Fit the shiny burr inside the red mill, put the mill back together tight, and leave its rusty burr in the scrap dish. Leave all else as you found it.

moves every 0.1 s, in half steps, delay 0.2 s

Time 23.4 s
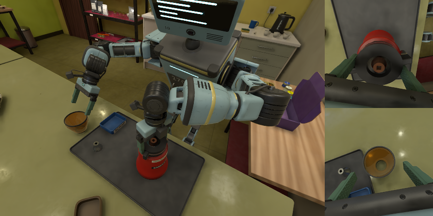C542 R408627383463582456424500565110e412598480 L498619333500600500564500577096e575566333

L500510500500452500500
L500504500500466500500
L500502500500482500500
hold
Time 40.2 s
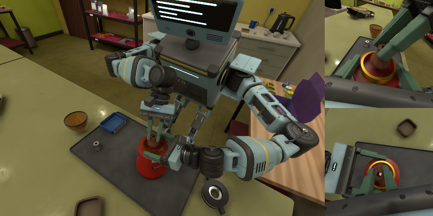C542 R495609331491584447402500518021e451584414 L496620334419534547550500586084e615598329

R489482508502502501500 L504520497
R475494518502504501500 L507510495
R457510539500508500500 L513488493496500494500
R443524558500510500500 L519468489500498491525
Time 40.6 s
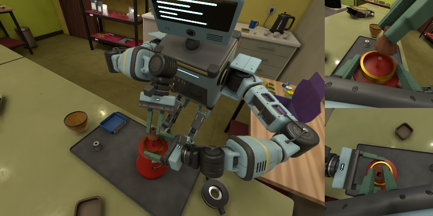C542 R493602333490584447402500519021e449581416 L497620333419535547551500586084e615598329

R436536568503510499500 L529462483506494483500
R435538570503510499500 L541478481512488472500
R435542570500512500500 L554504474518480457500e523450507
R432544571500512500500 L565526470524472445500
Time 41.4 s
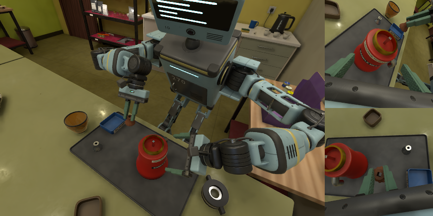C542 R466619363482584449406500534021e424593442 L517622323436567538512460591109e624583331

R435550570500512500500 L573544468514448442500
R436550568500510500500 L573542468511444445500e507470508
R441548562500510500500e476520586 L574542466507442447500
R450540553500508500500e483512577 L574542466502440447500
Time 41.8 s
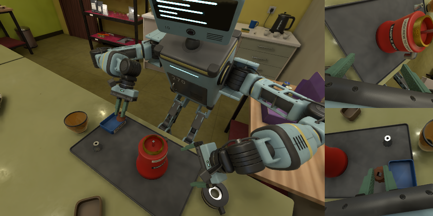C542 R452630378477584451409500542021e416600461 L533631316457587525458457580109e627577333

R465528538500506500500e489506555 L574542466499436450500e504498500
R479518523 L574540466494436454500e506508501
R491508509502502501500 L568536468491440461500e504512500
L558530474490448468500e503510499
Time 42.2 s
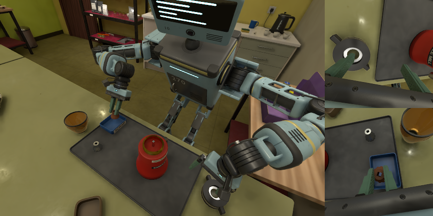C542 R444636387475584452411501546021e413602474 L549640308483598510415481550109e628576334

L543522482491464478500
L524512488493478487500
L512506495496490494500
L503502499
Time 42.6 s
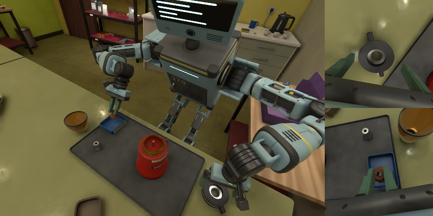C542 R444637387475584452412500547021e413602474 L559645303500600500403500522109e629577334

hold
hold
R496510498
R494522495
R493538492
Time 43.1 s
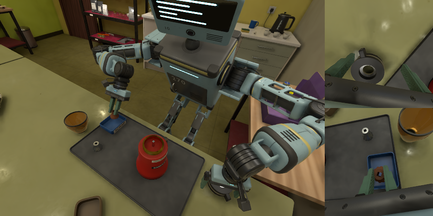C542 R444637387475584452411500547021e413602474 L559645303500600500403500522109e629577334

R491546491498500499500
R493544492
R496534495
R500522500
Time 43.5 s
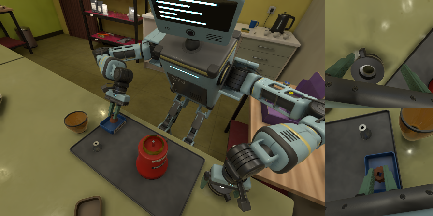C542 R442645385475584452412500547021e414607475 L559645303500600500403500522109e629577334

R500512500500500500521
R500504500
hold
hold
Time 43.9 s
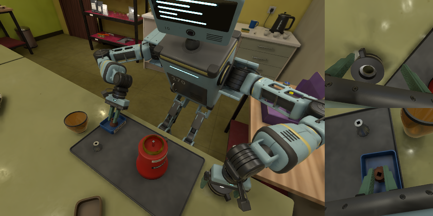C542 R441650385475584452412500547021e414609475 L559645303500600500403500522109e629577334

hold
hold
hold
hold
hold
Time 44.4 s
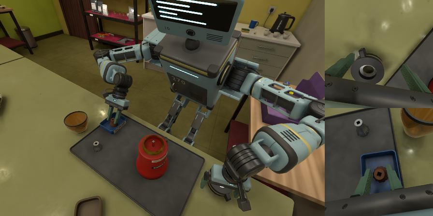C542 R441650385475584452412500547042e414609475 L559645303500600500403500522109e629577334

hold
L506496510
L515494523
L527496539
L535500550e550524521
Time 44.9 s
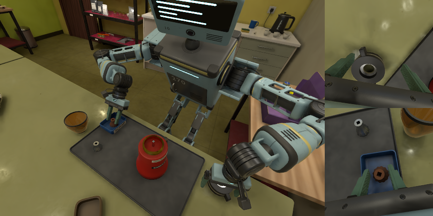C542 R441650385475584452412500547042e414609475 L560644306500600500403500523109e631577335

L529502544
L521504529
L509504514
hold
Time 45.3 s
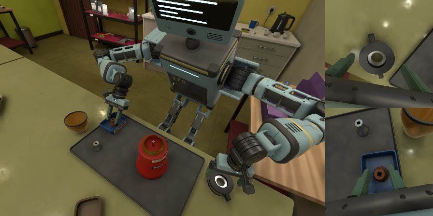C542 R441650385475584452412500547042e414608476 L567645314500600500403500522109e639581339

L500500500
hold
R500498500 L500502500
R500488500 L500518500500498500500
R498474495500500500508 L502534501
R496462478500498500500 L503542499
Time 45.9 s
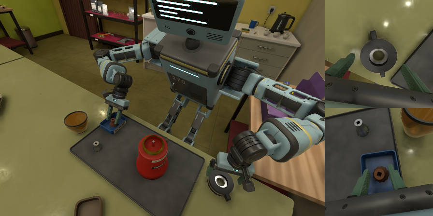C542 R441649385475584452412500547042e414608475 L567646315500600500403500522109e640582339

R492458455 L503540499
R484468426502496501500 L500532500
R479482406502496501500e512488428 L500520500500500500460
R481490402500496500500e517490428 L500510500e496498498
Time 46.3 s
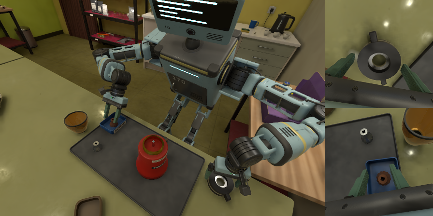C542 R439641375476584452411500545050e415605468 L567655315500600500402500522109e639584338

R482492412500496500500e520492436
R486492435
R492496460
R496498482497498501500
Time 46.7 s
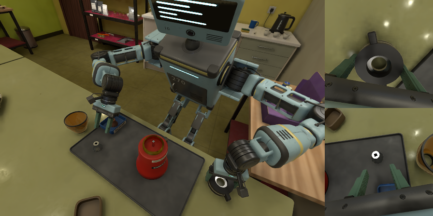C542 R435639359477585452410500543050e419603454 L567656315500600500402500522096e639584338

hold
hold
hold
R496506494500508500490
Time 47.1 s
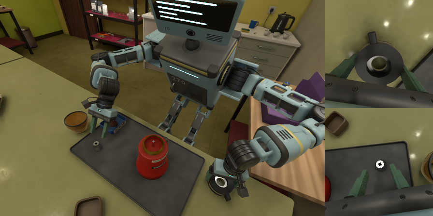C542 R435639355478584451409500542050e419603452 L567656315500600500402500522096e639584338

R492512489500520500500
R491524482500532500500
R487530477500540500500
R488532480500534500500
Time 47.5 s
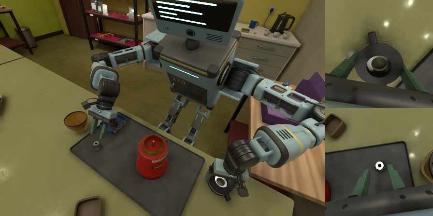C542 R434641353473584453414500551040e421604448 L567656315500600500402500522096e639584338

R491530486500520500500
R493526492500508500500
R494520495
R497514496
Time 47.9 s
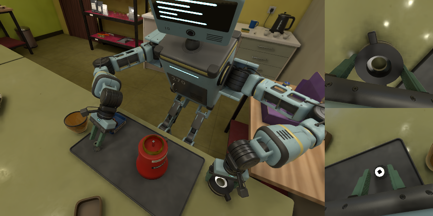C542 R431647350464584460426500567040e425607443 L567656315500600500402500522096e639584338

R499510497500500500460
hold
hold
hold
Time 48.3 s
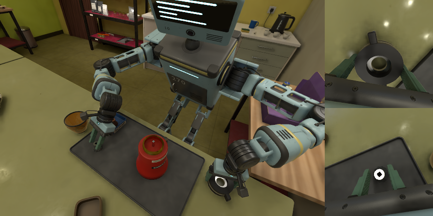C542 R431650349464584460427500568030e425608443 L567656315500600500402500522096e639584338

hold
hold
R500484500
R503466499
R513440497502494501500
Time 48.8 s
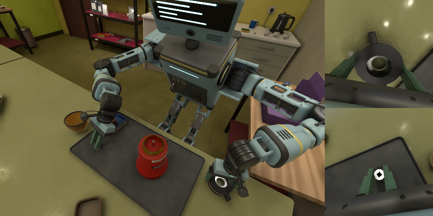C542 R431650349464584460426500568021e425608443 L567656315500600500402500522096e639584338

R528422494503488499500
R545414487504480500500
R560416484505472498500e511450474
R570420482505468498500
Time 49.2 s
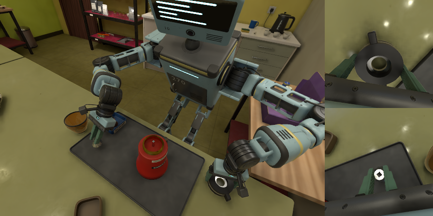C542 R435637348467585459422500563021e426601440 L567656315500600500402500522096e639584338

R573424481504466497500
R575432480504464497500
R575440480504464497500
R575448480501464498500
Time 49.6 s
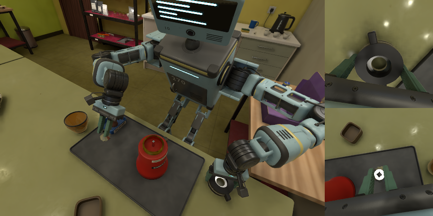C542 R450620344479587456409499542021e430592433 L567656315500600500402500522096e639584338

R575454480501464498500
R575460480498464499500
R575466480498464499500
R574474482498464499500
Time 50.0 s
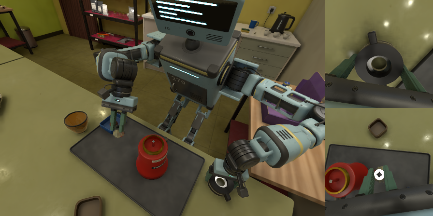C542 R466609339492588453401500516021e435587427 L567656315500600500402500522096e639584338

R574480482496464500500
R573488481494466499500
R573496481494466499500
R564502486496470500500
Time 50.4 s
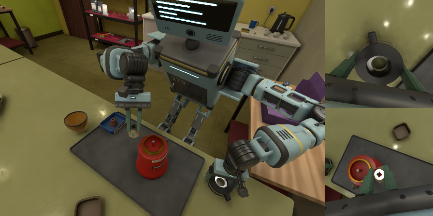C542 R484604334507586450401500486021e442585421 L567656315500600500402500522096e639584338

R551506488496476500500
R533510492496484498500
R521512495498490499500
R508510497498496499500
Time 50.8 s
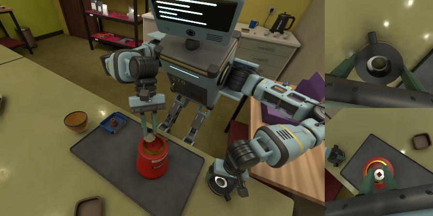C542 R495605331516585450405500469021e446587417 L567656315500600500402500522096e639584338

R503506499
hold
hold
hold
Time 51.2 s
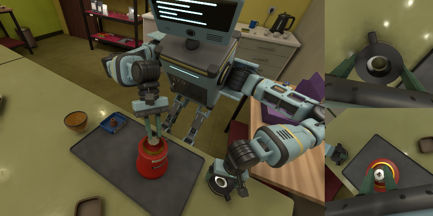C542 R497607331518584449406500466021e446588417 L567656315500600500402500522096e639584338

R499502502
R499506502
R499510502
R500512500
R500512500
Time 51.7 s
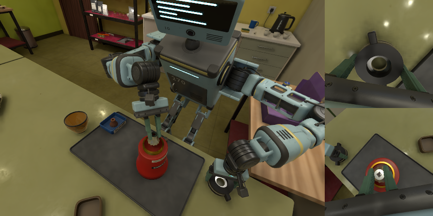C542 R496608331518584449406500467021e446589417 L567656315500600500402500522096e639584338

R500512500
hold
R500502500
hold
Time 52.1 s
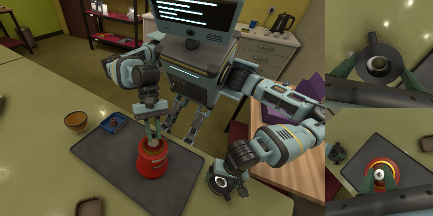C542 R496610331518584449406500467021e446590418 L567656315500600500402500522096e639584338

hold
R500502500 L493488501
R500506500 L485474503
R499512502 L472452506
R499518502 L461432509
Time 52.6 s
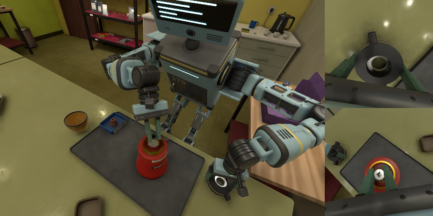C542 R497611331518584449406500467021e446591418 L566654315500600500402500521096e638583338

R500520500 L452416511
R500520500 L449410512
R500516500 L453418512e458456490
R500512500 L460432508
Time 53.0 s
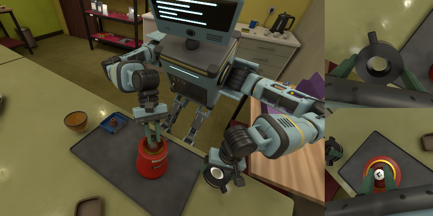C542 R496615331518584449406500467021e445593418 L556637317500600500402500522096e631577335

L472452506
L483472502
L493486501
hold
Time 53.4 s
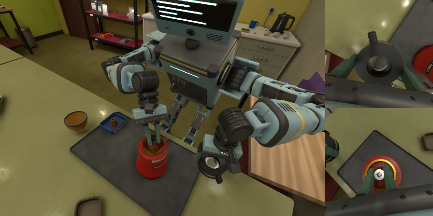C542 R496616331518584449406500467021e445594418 L550626319500600500402500522096e625571334

L500500500
hold
hold
hold
R500500500500500500500
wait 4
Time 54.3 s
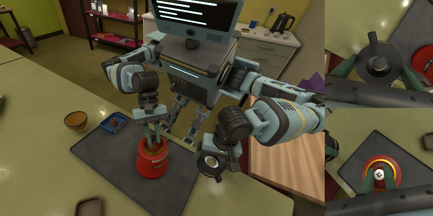C542 R496616331518584449406500467021e445594418 L550625319500600500402500522096e625571334

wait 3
R500500500500500500523
R500504500
R500506500
hold
hold
R500498500
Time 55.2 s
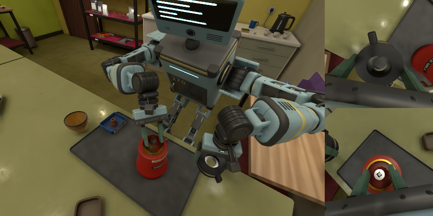C542 R496616331518584449406500467044e445594418 L550625319500600500402500522096e625571334

R499494502 L497498501
R497484510 L487492504500506500500
R488476519502502501540 L471484508500514500500
R471474530502508501540 L448472514500526500500
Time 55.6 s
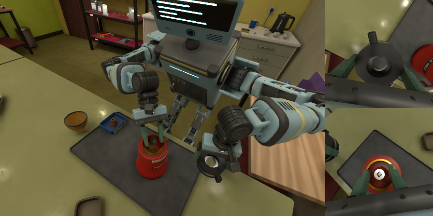C542 R496615332518584449406500467044e444593419 L549625319500600500403500523096e624570334

R450478540502514501540 L426464516500536500500
R429494547504522502540 L410460521500542500500
R414510550504528500537 L402458524500546500500e406468494
R406520551504532500500 L402460524500548500500e405468501
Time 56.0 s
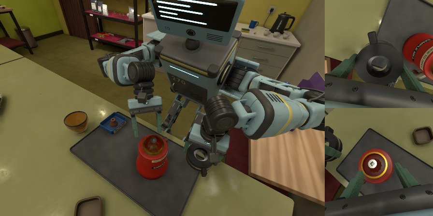C542 R486611340512585449403500476088e437591425 L534618323500600500411500546096e610566332

R403522549504534500500 L402464524499546502500
R402522551504534502500 L402470524499546502500
R404522552502532501500 L405476523499546502500
R404520552501534503500 L417486520500540500500
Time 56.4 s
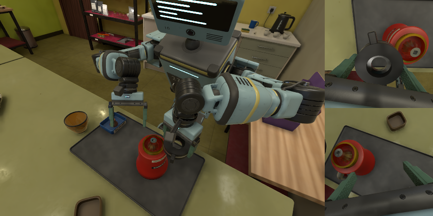C542 R466615351499586450400500501110e426594438 L513610328500600500433500574096e589560332

R405522550499534502500 L435496516500532500500
R405520550499532502500 L459510510499520502500
R405520550499532502500 L479520505499510502500
R405520550497534501500 L493524501
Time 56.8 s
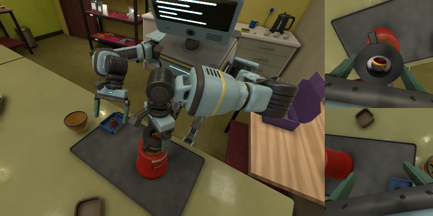C542 R445620362486586451403499526110e418597453 L499609332501600500453500588096e575561335

R404520552495534502500e479506572 L500524500500502500500
R404520552495532502500e482502570 L500518500
R406518551494532504500 L500510500
R416518545495528502500
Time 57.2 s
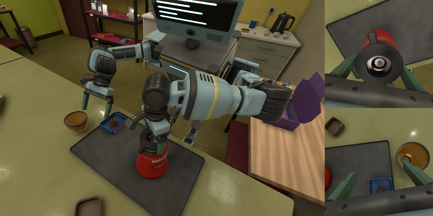C542 R424624374473584454413499549110e414599468 L498614332500600500455500589096e574563334

R432514537495524502500
R451510524496516503500
R472506515497510501500
R487502507
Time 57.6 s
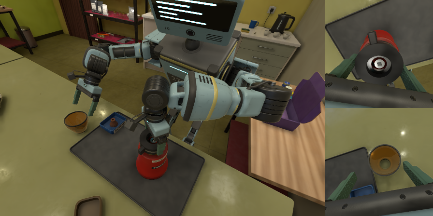C542 R410627382464582456423500563110e412600479 L498614332500600500455500589096e574564334

hold
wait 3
L501502503
L500504504
L501508503
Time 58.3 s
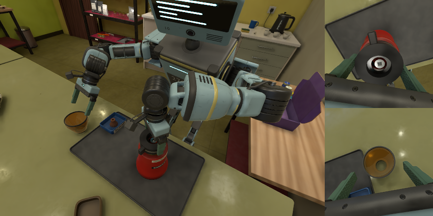C542 R408628383463582456424500565110e412601480 L498614332500600500455500589096e574564334

L502510501
L500510500
L500510500
L500508500500502500500
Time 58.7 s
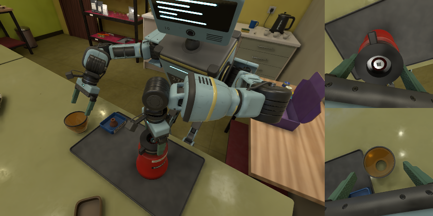C542 R408628383463582456424500565110e412601480 L498616333500600500455500589096e575565334

L500506500500506500500e502496501
L500504500500520500500
L500504500500536500500
L500504500500556500500
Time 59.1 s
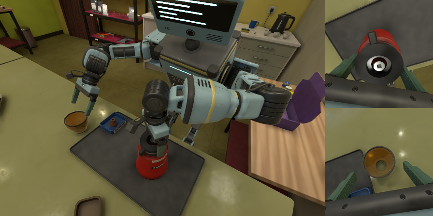C542 R408627383463582456424500565110e412600480 L498618333500600500458500591096e575565334

L500504500502570501500
L500504500502574501500
L499504502502574501500
L499502502502572501500
